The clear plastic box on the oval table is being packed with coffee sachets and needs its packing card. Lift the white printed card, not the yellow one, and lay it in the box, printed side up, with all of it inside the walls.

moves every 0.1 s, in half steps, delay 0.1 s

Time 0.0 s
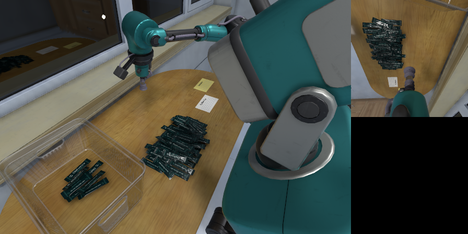C542 R479586381496600506402495521040e549551402

hold
R511506512501502502500
R531514530502506507500
R549524546505508512500
R559530555507510512500
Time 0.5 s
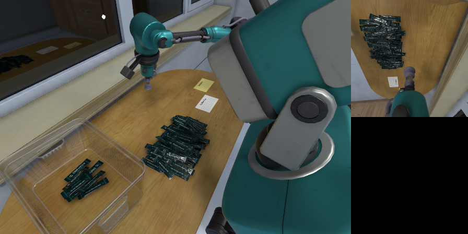C542 R485589386491599509404489525040e558554405

R564536560509512513500
R567538563509514511500
R568540566512514510500
R566542565512512508500
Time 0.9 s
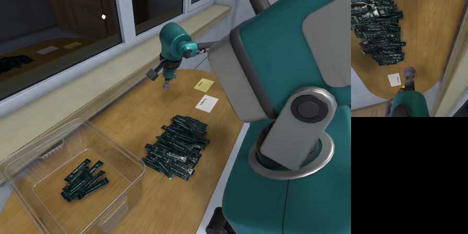C542 R498596398484598516407480532040e573559406

R565544563510512507500
R566546561511514505500
R566548561512514503500
R564550560510514503500
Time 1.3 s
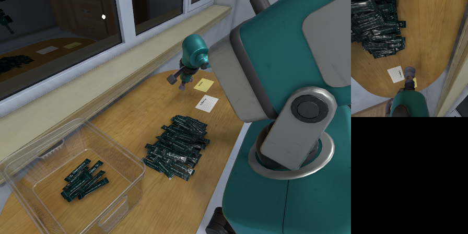C542 R514607414482595527413472540040e595564402

R564550560508514500500
R562554560506514500500
R560556559506514500500
R560558557505512497500
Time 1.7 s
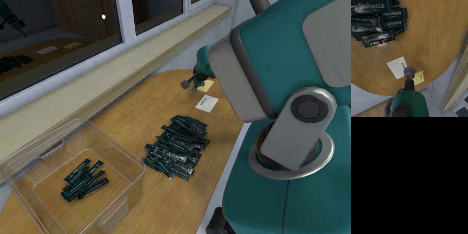C542 R526617426485593532417470547040e603565399

R558558552504512499500
R552558549504514499500
R546552543502512499500
R536542533502508499500
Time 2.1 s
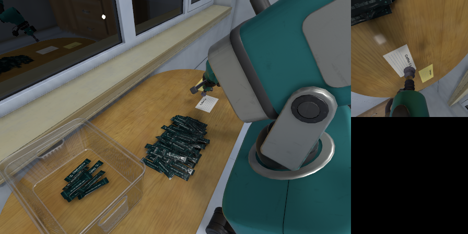C542 R540632438490593537422470554040e608565396

R523528521
R508512509500502500500
hold
R500498500
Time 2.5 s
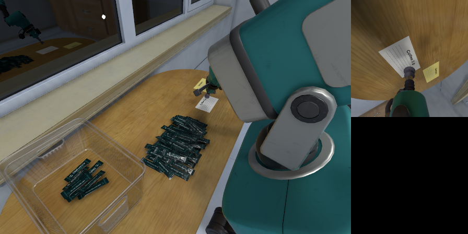C542 R543635441491592537423470556040e608565396

hold
R503504503494500498500
R506512508485500496500
R507518512477500493500
R507522512474500495500
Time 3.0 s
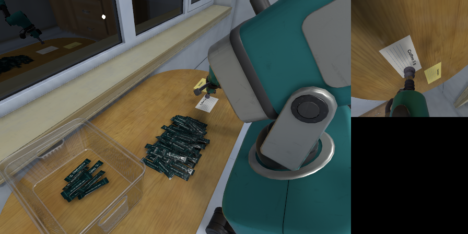C542 R544637442493595530422476558040e606566398

R507524510473500494500
R506524508473500492500
R505524506475500493500
R503524503477500493500
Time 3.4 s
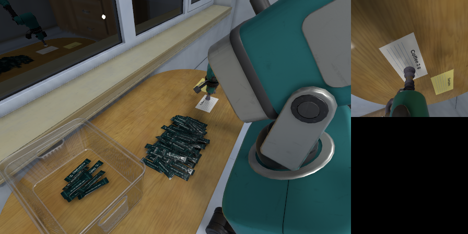C542 R545642444497599512422490561040e601567400

R502522501483500495500
R500520500492500498460
R500516500
R500514500
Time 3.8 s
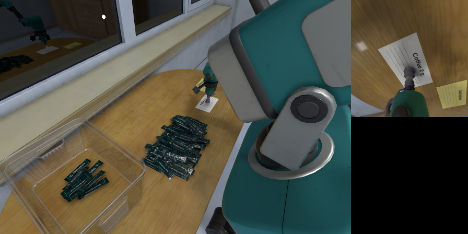C542 R545647444500600500421500562040e595569402

R500510500
R500504500
hold
hold
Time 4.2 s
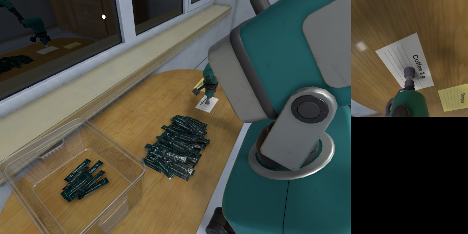C542 R545648444500600500421500562000e595569402

R493494494502500501500
R485482487504500501500
R476472476508500502500
R468468468513502504500
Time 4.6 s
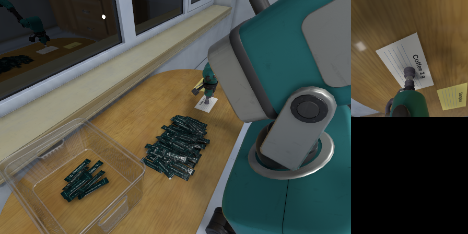C542 R543646442500600502421498562000e597569402

R461464462521502508500
R457462456524504511500
R460466457522504511500
R468474466516502509500
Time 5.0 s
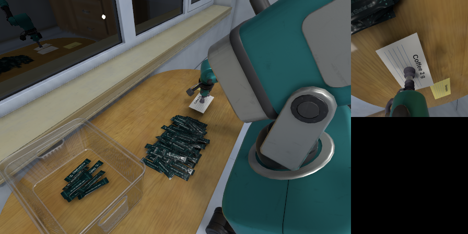C542 R534638433494598518423484562000e601567400

R481486480508500507500
R493496494503500503500
hold
hold
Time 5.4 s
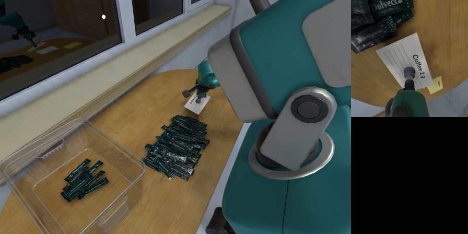C542 R531635430490597524424477561000e601567400

R500500500
R499496498
R487482486502502501500
R473464471501502502500
R461456455503502505500
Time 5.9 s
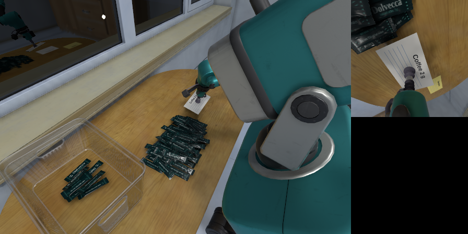C542 R530633429490596524425477562000e601567400

R454454443504504507500
R447452432505504512500
R443452425504504514500
R442454420498504514500
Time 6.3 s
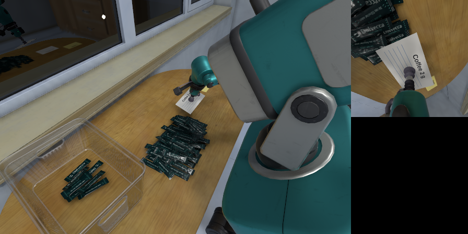C542 R520623417485595528428470563000e598567401

R442456420494502513500e454498516
R443458419492502512500
R441460416491504510500
R441464416489504509500
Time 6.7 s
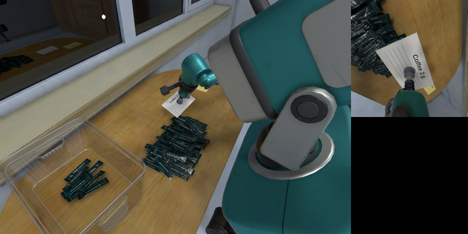C542 R507613399476594526433465565000e589567404

R441464416487504509500
R441466416488504507500e417492507
R439468416488504507500e410488501
R439470416488504507500e408490494
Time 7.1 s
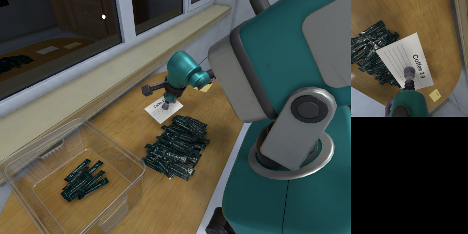C542 R494605380471594519438466570000e571567406

R440472414488502507500e408492488
R438474413488502507500e404492478
R437478415488504507500e408494473
R435482414488504507500e411496468
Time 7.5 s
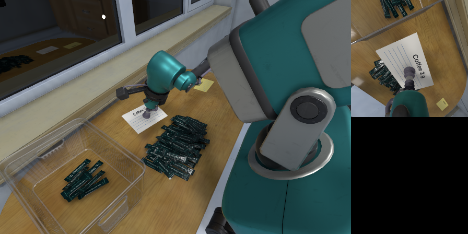C542 R478598359466594511441470576000e544564402

R435486414488504505500e410498459
R434492414488504505500e415502454
R433500416488504505500e420506447
R434514418488502505500e428512446
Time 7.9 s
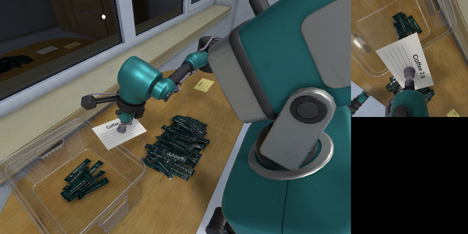C542 R466596342464593504445475579000e529564395

R436528421490502505500
R439548430492504500500
R447568441492504491500
R461586455495504480500
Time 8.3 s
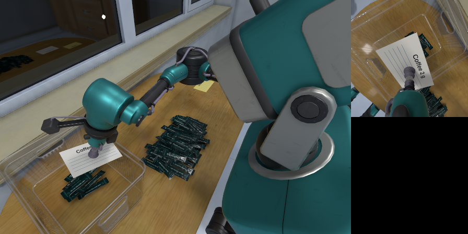C542 R450604323464593498447482583000e511570378

R475596470498504470500
R489602482502502465500e472532446
R498600491504502466500
R504592495503500470500
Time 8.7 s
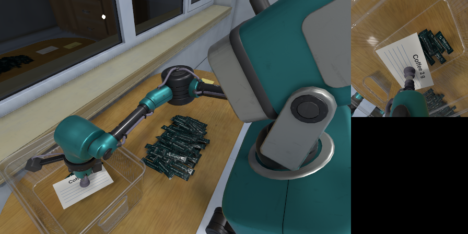C542 R445622317483599497447493584000e506576368

R507584496502500478500
R509570496501500488500
R507554498
R504538499
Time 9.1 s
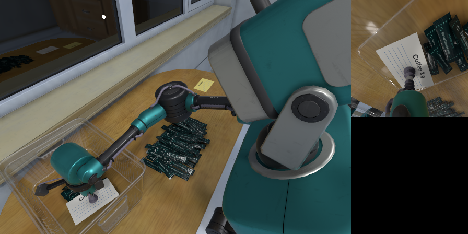C542 R446640316501600499446501584000e504584360

R502528501
R500514500
hold
hold
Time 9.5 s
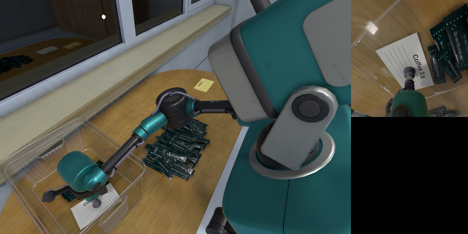C542 R447647316500600499446501584000e504588359

R500500500500500500530
hold
hold
hold
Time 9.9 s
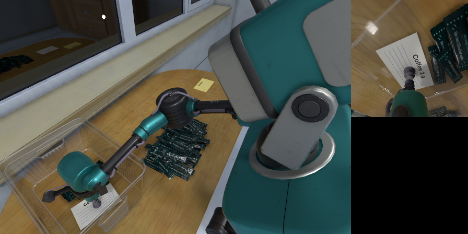C542 R447647316500600499446501584040e504588359

R500496500
R500484500
R500468500e495478509
R502446501499500502500e497466518
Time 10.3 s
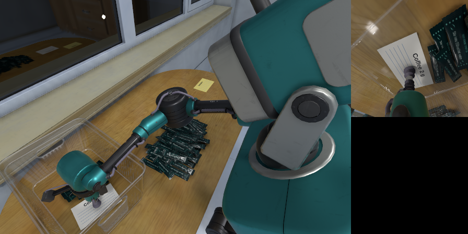C542 R447644316500600499446501584040e504585360

R501426502500500508500
R504410501499500516500
R508400500497500524500
R512396501496500528500
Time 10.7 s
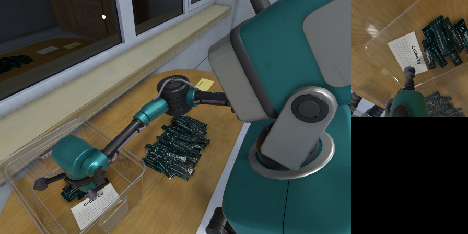C542 R447630316493600499446497584040e505579365

R514396502497500530500e520454545
R518398503497500530500e520452539
R520402502497500526500
R520418504497500518500
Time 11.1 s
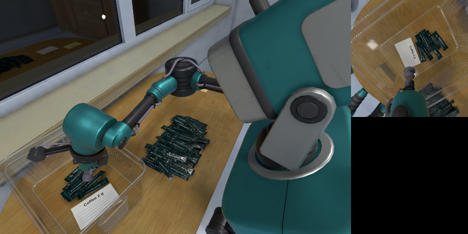C542 R451604316468595496448486585040e510568377

R518440503499500510500
R510466501
hold
R500500500500500500500
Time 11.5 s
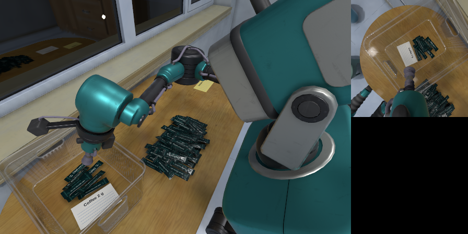C542 R455593317461592496450483585040e512564379

hold
hold
hold
hold
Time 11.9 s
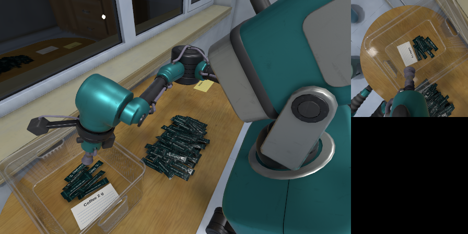C542 R455593317461592495450483585040e512564379

hold
hold
hold
hold
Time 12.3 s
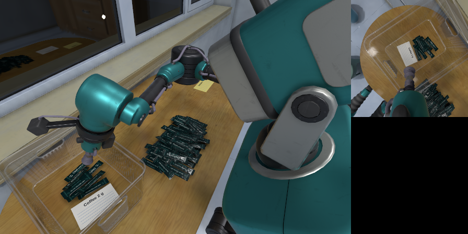C542 R455593317461592495450483585040e512564379

done
